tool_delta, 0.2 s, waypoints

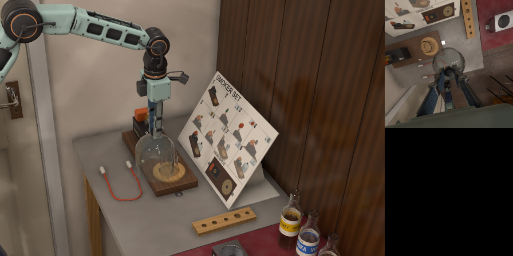R -76 972 1419, 0 100 -1, 40 -1 -92, 25. Base. Camera 1261, 2 56 83, 100 -3 0

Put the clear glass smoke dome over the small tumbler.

R538462489501501499492 B501500500
